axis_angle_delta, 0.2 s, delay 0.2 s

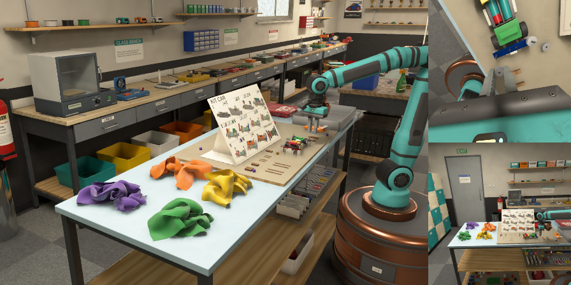R 502 -25 82, 0 -1 -100, 65 -76 0, 18. Base. Camera 1181 1577 618, -12 -93 -33, -99 13 0

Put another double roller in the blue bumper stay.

position: 1.9 1.7 0.5; rotation: 0.97 0.09 0.21 0.2; gripper: 0.0
